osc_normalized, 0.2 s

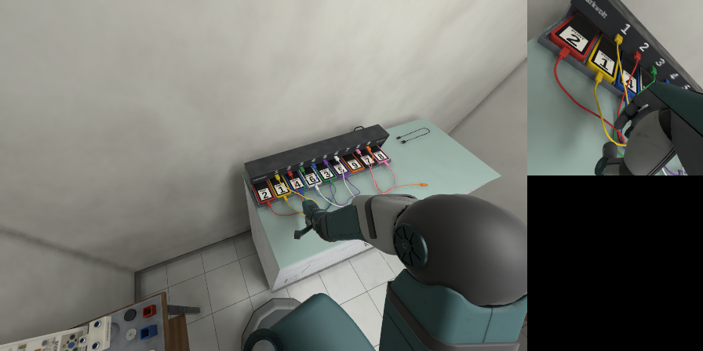R 275 416 54, 4 -2 -100, 43 90 0, 12, tips 17 28 107, 17 66 108, 7 44 74. Base. Head 60 55. Camera -24 235 784, 29 50 -82, 87 -50 0

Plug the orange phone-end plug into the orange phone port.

[0.000, 0.000, 0.000, 0.000, 0.000, 0.000, 0.77, 0.000, 0.000, 0.000, 0.000, 0.000, 0.000, 0.000, 0.000, 0.000, -0.046, 0.002, -0.127, 0.000, 0.000]
